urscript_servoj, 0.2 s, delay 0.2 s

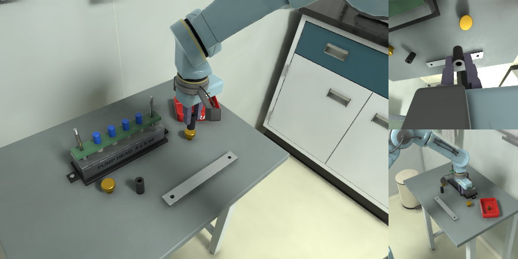R joints -7 45 -9 89 -6 55 -18, 634 12 114, 0 0 -100, -3 -100 0, 18. Torso joints 529. Camera 297 335 527, 50 -52 -69, -65 -75 8
servoj([-0.1215, 0.7879, -0.1583, 1.5509, -0.1049, 0.9515, -0.3154])
rq_move(190)
set_torso([0.529])

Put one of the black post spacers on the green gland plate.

servoj([-0.1617, 0.8589, -0.1748, 1.2012, -0.2084, 1.2800, -0.3314])
rq_move(255)
